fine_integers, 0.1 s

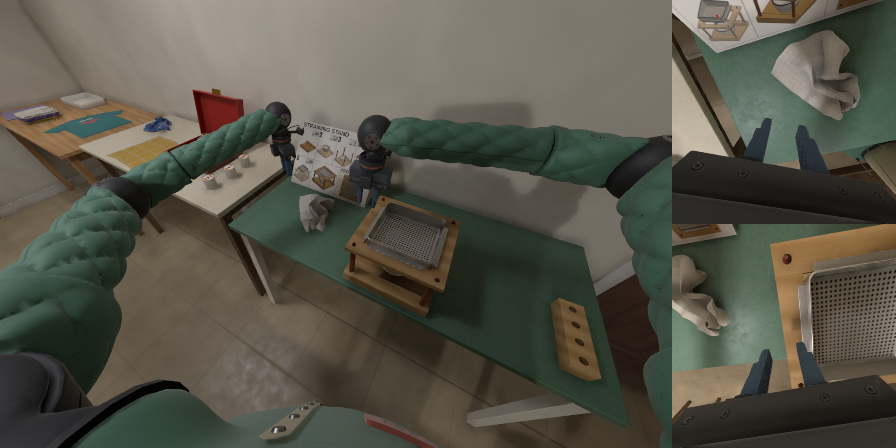R 686 -2 240, 0 1 -100, -27 -96 -1, 35. L 896 324 191, 0 1 -100, -76 -65 0, 35. Base. Camera 144 13 683, 69 10 -71, 15 -99 0
68589,-157,23990,-31059,4348,36,3475,89587,32366,19124,-28508,13091,54,3486,0,0,0

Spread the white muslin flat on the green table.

69975,4548,20295,-30626,6704,-84,3625,92937,31602,15726,-26885,16365,151,3486,9,23,6
